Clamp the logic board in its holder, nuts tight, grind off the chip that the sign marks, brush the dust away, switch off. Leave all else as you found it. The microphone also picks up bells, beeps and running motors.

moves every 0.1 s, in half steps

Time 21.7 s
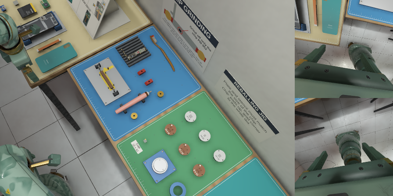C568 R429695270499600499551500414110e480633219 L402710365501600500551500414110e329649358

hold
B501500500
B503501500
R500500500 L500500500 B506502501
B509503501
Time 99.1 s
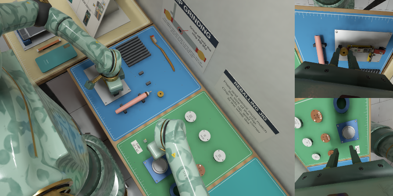C568 R519720295500600500416500445034e535652225 L474737357500600500460500592025e415677399

L497498499500500500512
hold
hold
L500500500
L502496499
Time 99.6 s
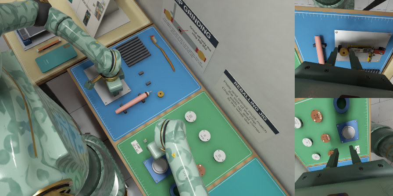C568 R519720295500600500416500445034e535652225 L474737357500600500460500592037e415677399

L509476500500490500500
L518458499500474500500
L540466498500446500500
L561488498500422500500
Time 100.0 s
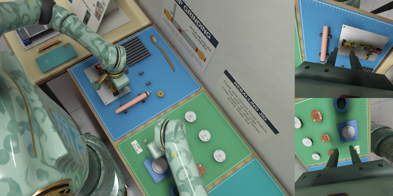C568 R519720295500600500416500445034e535652225 L480731357500600500437500578037e419675400

L571498497500408500500
L574498498500404500500
L571498497500404500500e554502465
L571500497500404500500e550502463
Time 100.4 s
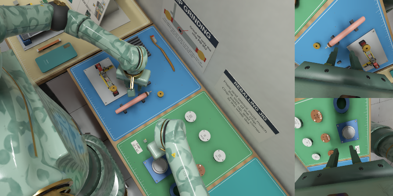C568 R519720295500600500416500445034e535652225 L494731357500600500404500528037e431675394

L571500497502406499500e552498462
L571498497502406499500
L571498497502404499500
L571500497501404497500
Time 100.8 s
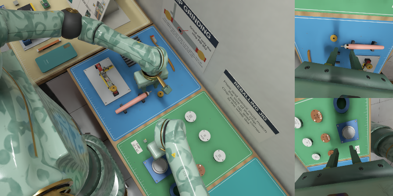C568 R519720295500600500416500445034e535652225 L511731356499600500412499453037e443673385

L565506498501412497500
L555514497502426499500
L534526499502454499500
L513534499501482497500
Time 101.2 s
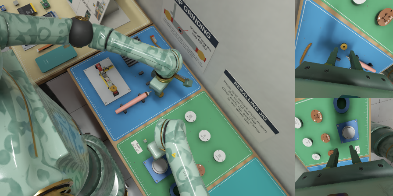C568 R519720295500600500416500445034e535652225 L520735355499600500441499419037e451671376

L500526500
hold
L498500501500500500500
hold
hold
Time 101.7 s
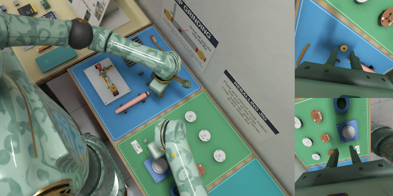C568 R519720295500600500416500445034e535652225 L520737356500600500441500419037e451672375

hold
hold
L500516500
L501530497
L499534498
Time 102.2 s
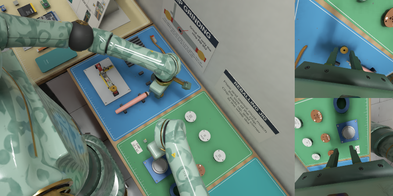C568 R519720295500600500416500445034e535652225 L520741355500600500441500419037e451673374

L499526498
L499516498
hold
hold
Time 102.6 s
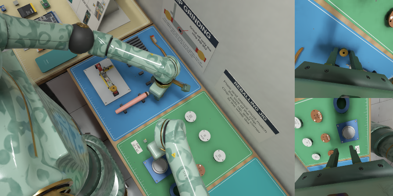C568 R519720295500600500416500445034e535652225 L520744355500600500441500419037e451674372

L498498501500500500463
hold
hold
hold
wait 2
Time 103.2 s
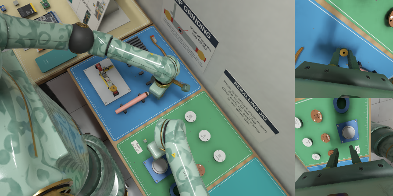C568 R519720295500600500416500445034e535652225 L520744355500600500441500419025e451674372

L500466500
L495436503500494500500
L468434513500472500500
L440454524500448500500
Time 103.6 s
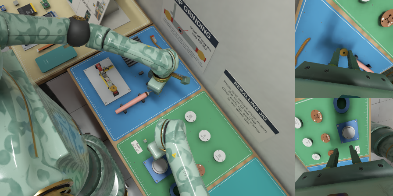C568 R519720295500600500416500445034e535652225 L516734357501600500452500412025e449673378

L420476533500432500500
L414492534499426503500
L412500535499422503500
L412500535499422503500
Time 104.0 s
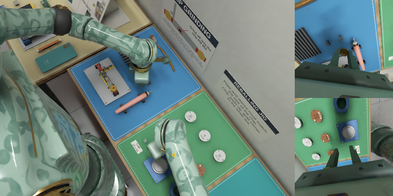C568 R519720295500600500416500445034e535652225 L499732364501600500504500400025e434676391

L410500536501422502500
L410500536501422502500
L412500535500422500500
L412500535498422501500
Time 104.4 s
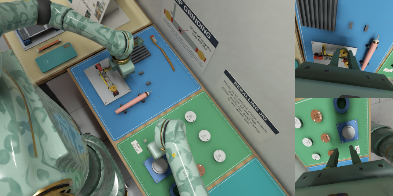C568 R519720295500600500416500445034e535652225 L481732372501600500556500417025e416676400

L412500535499422503500
L412500535499424503500
L417500532500428500500e415482520
L425500530500436500500e421482514
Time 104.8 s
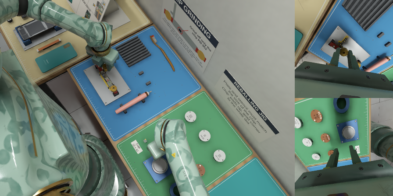C568 R519720295500600500416500445034e535652225 L464732379501600500591499458025e398672406

L445508521501452502500
L467514514501472502500
L485512506500488500500
L497504502500496500500
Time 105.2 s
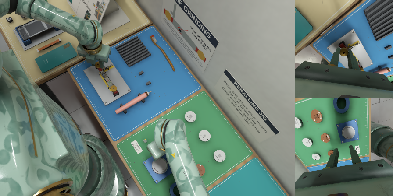C568 R519720295500600500416500445034e535652225 L458734382500600500597500475025e390670407

hold
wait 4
L500500500
L499502503
hold
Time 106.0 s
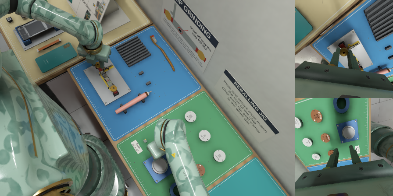C568 R519720295500600500416500445034e535652225 L458734382500600500597500475025e390671407

L498504501
L500504500
L500504500
L500504500
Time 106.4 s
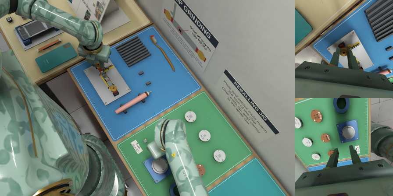C568 R519720295500600500416500445034e535652225 L458735382500600500597500475025e390671407

L499504498
L499504498
L499504498
L499504498
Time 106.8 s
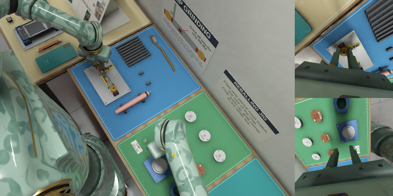C568 R519720295500600500416500445034e535652225 L458736382500600500597500475024e390671406

hold
hold
L499506498500548500500
L499506498498596501500
L499506498498618501500
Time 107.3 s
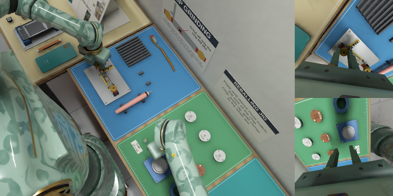C568 R519720295500600500416500445034e535652225 L458736382500600500584500446024e390671407

L499504498498618501500
L499504498498620501500
L499504498498620501500
L501504497500620500500
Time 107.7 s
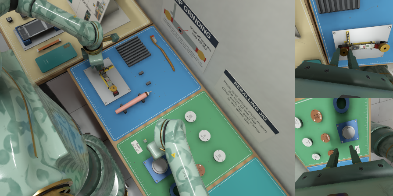C568 R519720295500600500416500445034e535652225 L458736382500600500514500401024e391669408

L501504497499620498500
L501504497497622499500
L501504497498622501500
L501504497498620501500
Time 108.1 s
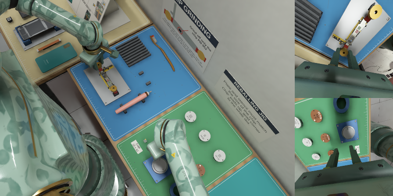C568 R519720295500600500416500445034e535652225 L458736382500600500434500425024e391668409

L501504497500620500500
L501504497500620500500
L499504498498620501500
L498504497497620499500
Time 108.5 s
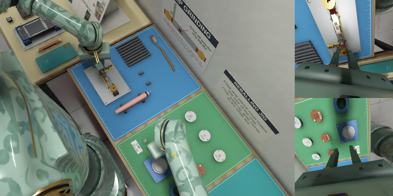C568 R519720295500600500416500445034e535652225 L458736382500600501400500500024e392666410

L498504497497622499500
L498504497498622501500
L498504497498620501500
L498504497498620501500
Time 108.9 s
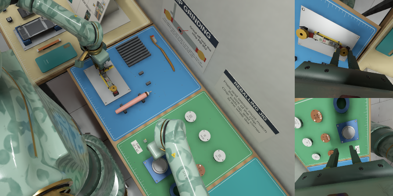C568 R519720295500600500416500445034e535652225 L458736382500600500435500576024e393665411

L498504497498620501500
L499504498498620501500
L499504498498622501500
L499504498498622501500
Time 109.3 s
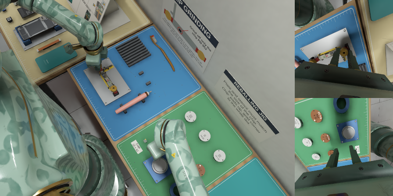C568 R519720295500600500416500445034e535652225 L458736382500600500515500599024e394664412

L499504498498612501500
L499504498498572501500
L499504498498530501500
hold
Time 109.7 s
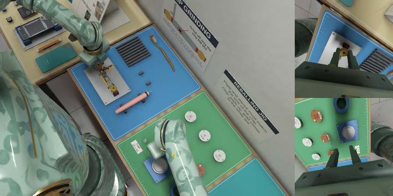C568 R519720295500600500416500445034e535652225 L458736382500600500564500577024e394663412

hold
L500500500500500500500
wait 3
L500500500500500500510
L500502500500500500509
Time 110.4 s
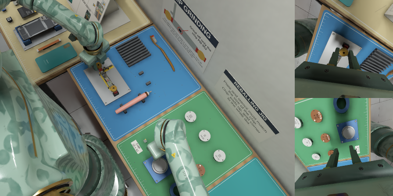C568 R519720295500600500416500445034e535652225 L458736382500600500564500577029e394663412

L499504498
hold
L499500498500498500500
L499498498500462500500
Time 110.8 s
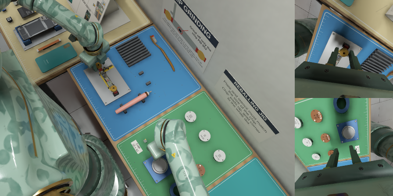C568 R519720295500600500416500445034e535652225 L458737382500600500561500579033e394663412

L500494500500414500500
L498494501500386500500
L498496501500380500500
L499500498502380499500
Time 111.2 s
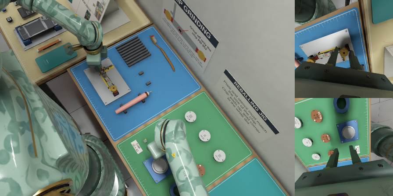C568 R519720295500600500416500445034e535652225 L458736382500600500486500599033e393663412

L499500498502380499500
L500500500500380500500
L500500500500380500500
L500500500501380502500
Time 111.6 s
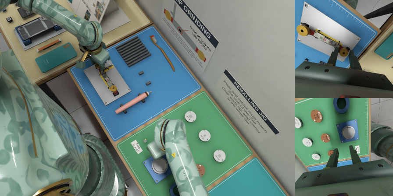C568 R519720295500600500416500445034e535652225 L458736382500600500416500554033e393664411

L499498498501380502500
L500498500500378500500
L500500500502378499500
L500500500503380501500
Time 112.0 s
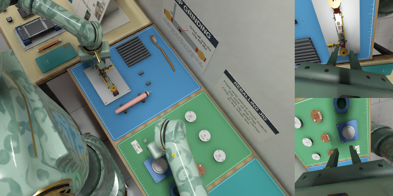C568 R519720295500600500416500445034e535652225 L458736382500600500405500469033e392665410

L499500498500380500500
L499500498500380500500
L498500501500380500500
L500498500500380500500
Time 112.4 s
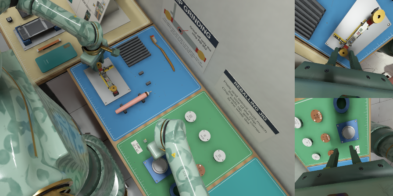C568 R519720295500600500416500445034e535652225 L458736382500600500461500408033e392667410

L500498500500378500500
L499500498501378502500
L499500498501380502500e495512491
L500498500500380500500
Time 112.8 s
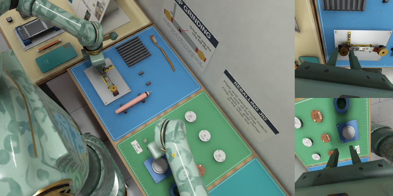C568 R519720295500600500416500445034e535652225 L458736382500600500546500411033e391668408

L500500500502380499500
L500500500502380499500
L500500500500380500500
L500498500500380500500
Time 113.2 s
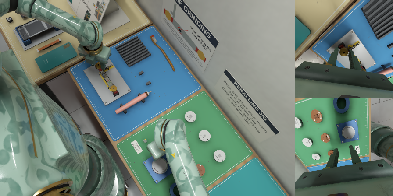C568 R519720295500600500416500445034e535652225 L458736382500600500598500478033e390670407

L499500498500382500500
L499498498500418500500
L500498500500464500467
hold
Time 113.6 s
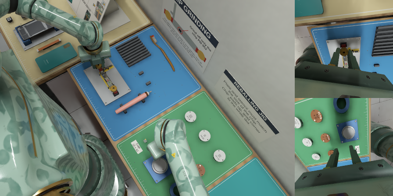C568 R519720295500600500416500445034e535652225 L458736382500600500597500526025e390670407

L498500501
hold
L498500501500504500500
L498500501500540500500
L498500501500586500500
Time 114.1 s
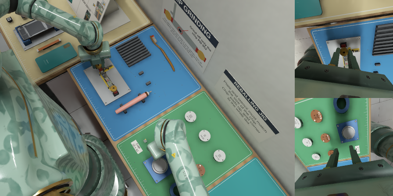C568 R519720295500600500416500445034e535652225 L458736382500600499599500515024e390670407

L500500500500614500500
L500500500500620500500
L500500500500620500500
L500500500500622500500
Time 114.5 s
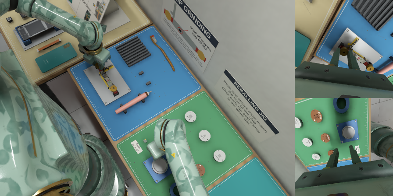C568 R519720295500600500416500445034e535652225 L458736382500600500577500437024e391669408

L500500500499622498500
L500500500497622499500
L502500499498622501500
L502500499500620500500
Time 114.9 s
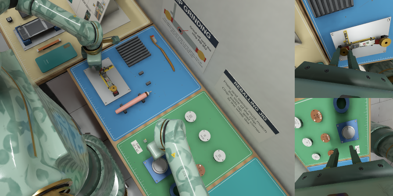C568 R519720295500600500416500445034e535652225 L457736382500600500500500400024e392667409

L501500497499620498500
L501500497499622498500
L501500497498622501500
L501500497498622501500
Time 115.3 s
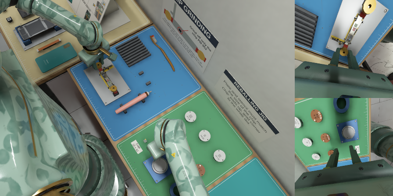C568 R519720295500600500416500445034e535652225 L458736383500600500424500436024e392666410

L500500496498622501500
L500500496497622499500
L500500496497620499500
L500500496498620501500
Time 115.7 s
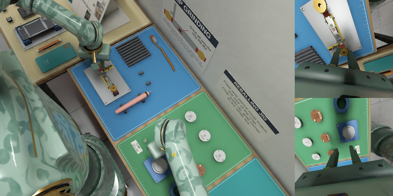C568 R519720295500600500416500445034e535652225 L458736383500600500401500517024e393665411

L498500497500622500500
L498500497497622499500
L498500497498622501500
L498500497498622501500
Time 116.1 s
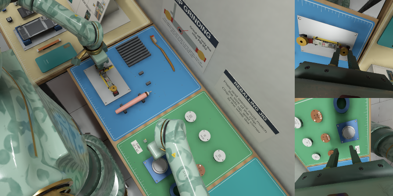C568 R519720295500600500416500445034e535652225 L458736382500600500450500587024e394663412

L498500497498622501500e500502500
L496500497498620501500
L496500497498620501500
L496500497498618501500
